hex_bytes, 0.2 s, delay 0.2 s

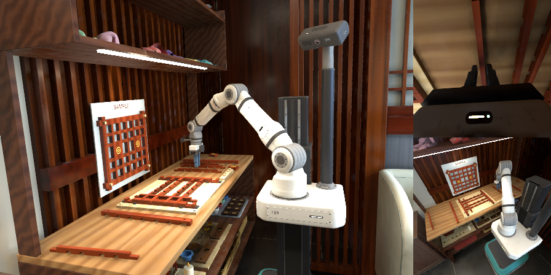R -76 421 1704, 0 100 0, 32 0 95, 22. Base. Camera 455, -1 15 99, 100 5 0

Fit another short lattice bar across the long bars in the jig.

801804892800800800CD6800800800
